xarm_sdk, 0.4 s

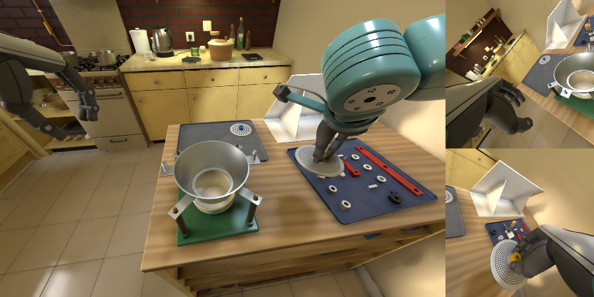R 437 -208 1053, 0 -1 -100, 63 -78 1, 13, tips 15 32 124, 23 61 126, 6 60 125. L 383 245 1163, 0 -1 -100, -99 14 0, 35, tips 15 -22 124, 24 -72 125, 6 -72 125. Base. Camera 180 3 1299, 74 2 -67, 3 -100 0
right.set_servo_cartesian([436.9, -208.4, 1053.3, 179.6, 0.0, 38.9])
right.set_gripper_position(116)
right.move_thumb(14.9, 32.4, 124.1)
right.move_index(23.4, 61.4, 125.5)
right.move_middle(5.9, 59.8, 125.1)
left.set_servo_cartesian([382.6, 244.6, 1163.4, -179.8, -0.3, -97.8])
left.set_gripper_position(314)
left.move_thumb(15.0, -21.8, 124.0)
left.move_index(23.8, -72.2, 125.0)
left.move_middle(6.5, -72.2, 125.1)
base.move(0.0, 0.0, 0.0)

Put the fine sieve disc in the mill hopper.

right.set_servo_cartesian([430.8, -120.1, 1095.9, 179.6, 0.0, 46.4])
right.set_gripper_position(0)
right.move_thumb(17.0, 46.1, 119.7)
right.move_index(22.0, 52.6, 122.8)
right.move_middle(5.7, 54.5, 123.0)
left.set_servo_cartesian([382.4, 244.4, 1163.2, -179.8, -0.3, -97.8])
left.move_thumb(15.2, -21.5, 124.1)
left.move_index(23.7, -72.3, 125.0)
left.move_middle(6.5, -72.5, 125.1)
base.move(0.0, -0.2, 0.0)
